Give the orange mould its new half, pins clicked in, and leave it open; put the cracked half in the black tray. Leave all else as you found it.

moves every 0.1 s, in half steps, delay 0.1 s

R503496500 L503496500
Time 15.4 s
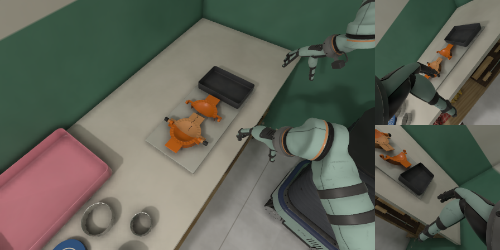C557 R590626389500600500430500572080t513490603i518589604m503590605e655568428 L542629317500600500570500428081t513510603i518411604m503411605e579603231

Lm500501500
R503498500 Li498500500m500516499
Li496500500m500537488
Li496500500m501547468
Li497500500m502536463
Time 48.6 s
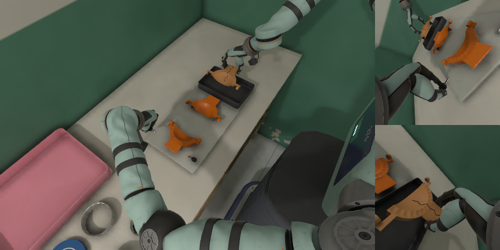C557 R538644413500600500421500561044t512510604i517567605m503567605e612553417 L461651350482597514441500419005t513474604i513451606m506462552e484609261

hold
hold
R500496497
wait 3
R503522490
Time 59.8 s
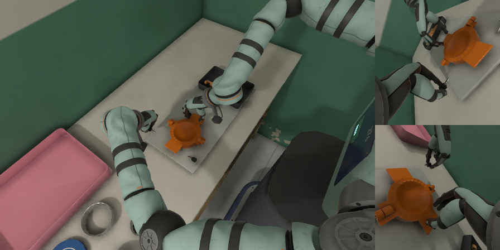C557 R500653360500600501407499536027t512518605i518558606m503559605e567570397 L460651349482597514441501419005t513474604i513451606m506462552e485608261

R493496487500462503500t500504500i500494500m500495500
R493498487502462501500t500505500i500494500m500495500
R493498487502464501500i500494500m500495500
R493496487500464500500t500506500i500494500m500495500
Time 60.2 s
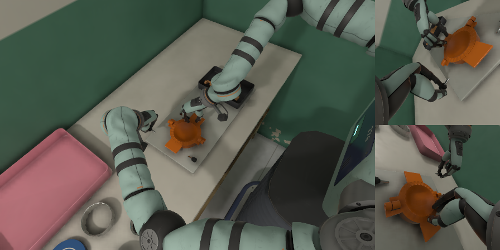C557 R498653357498600502400498508016t513524605i518552606m503553605e568570398 L461651349482597514441501419005t513474604i513451606m506462552e485608261

R494496488500464500500t500506500i500494500m500495500
R494498488502464501500t500506500i500493500m500495500
R494498488502464501500t500506500m500495500
R493496487500464500500t500506500i500496499m500495500
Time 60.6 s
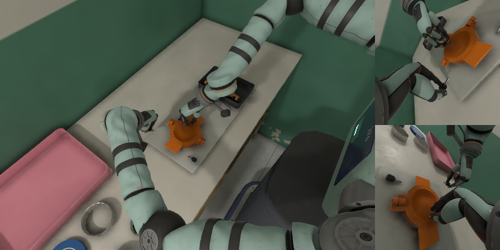C557 R496653355497600503402498481003t513530605i518545606m503548605e568569398 L461651349482597514441501419005t513474604i513451606m506462552e485608261

R493496487500462500500t500506500m500495500
R494498488500466500500t500505498i500496498m500498499 L503498505500502500500
R497498488500470500500t501509497i499493498m501497499 L508502516
R501502483500472500500t501507497i499495498e446430411 L510506526
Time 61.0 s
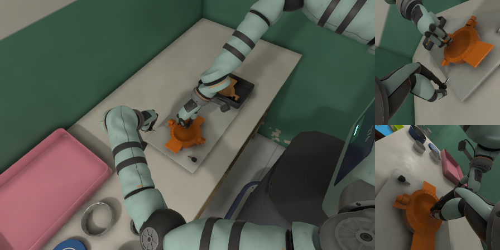C557 R494653352497600502411498455000t512535605i518542605m503543605e564564393 L461652350482597514440501420005t513474604i513451606m506462552e485608262

R496496489500472503500t501504499i499496499m500499500e437424370 L514508537500502503500
R491490493502470504500t501504499e454456391 L518512548
R494492488503466500500e473494438 L526514551500502500500
R497498488501464498500e483512466 L529510551
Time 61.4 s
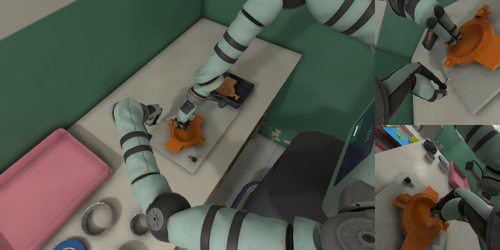C557 R491653349495600502424497436000t512535605i517542606m503542605e554551373 L464655359482597514439500421005t513474604i513451606m506462552e487609270

R499500492500468500500t501504499i500497499e490518484 L527506540
R501498493500478500500 L520502526
R502496494500488500500e497512500 L513500513
Rt501503499i500498500
